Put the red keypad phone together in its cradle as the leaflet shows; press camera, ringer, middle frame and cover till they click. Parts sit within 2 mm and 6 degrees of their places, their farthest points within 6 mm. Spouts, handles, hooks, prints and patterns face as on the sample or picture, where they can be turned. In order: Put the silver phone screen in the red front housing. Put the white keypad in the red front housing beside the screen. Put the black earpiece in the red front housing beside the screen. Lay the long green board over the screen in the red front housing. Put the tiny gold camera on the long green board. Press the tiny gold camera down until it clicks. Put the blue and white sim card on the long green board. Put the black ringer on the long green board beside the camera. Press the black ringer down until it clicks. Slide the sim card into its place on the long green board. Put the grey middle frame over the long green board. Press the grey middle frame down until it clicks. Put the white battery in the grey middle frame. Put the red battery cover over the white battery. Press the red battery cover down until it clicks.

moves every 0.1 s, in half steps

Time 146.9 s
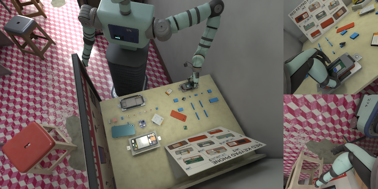C565 R357822432435527429548587489081t513490603i518589604m503590605e403722476 L604726379484599495469500595019t514484591i514440592m505464562e609622443

hold
L500498500
L500502500500498496500t500500499i500503499
L500504500t501499500i499500500
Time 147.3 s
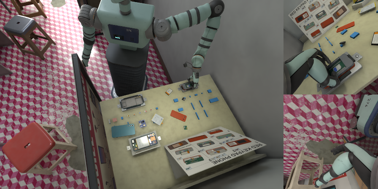C565 R357822432435527429548587489081t513490603i518589604m503590605e403722476 L604726379485599495468500595016t513482591i514442591m505464562e610622442

L499504497502500497500t500499499i500502499
L499504497t500499500i500499500
L500506500
L499508502
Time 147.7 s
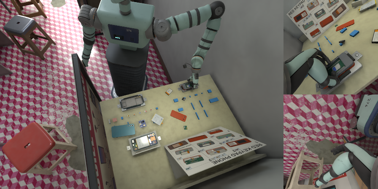C565 R357822432435527429549587489081t513490603i518589604m503590605e403722476 L604728378486599496468500595015t514481590i514441591m505464562e610622440

L499508502
L500510500
L500514500
L500518500
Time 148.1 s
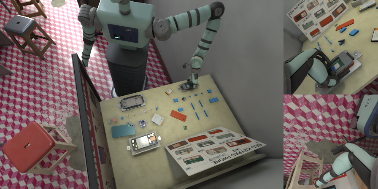C565 R357822432436527428549587489081t513490603i518589604m503590605e403722476 L604729378487599495469500595015t514480589i514440590m505464562e611623439

L500522500
L501522498i500500502
L501520498t500498502i500503501m500500499
Lm500500497
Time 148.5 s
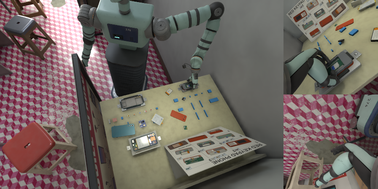C565 R357822432436527428549587489081t513490603i518589604m503590605e403722476 L604729379487599495469500595015t514479588i514440589m505464562e611624439

Lt500498502
Lm500500497
L502514497t500499502i500502501m500500499
L502502497500500500500t500501503i500500502m500500501
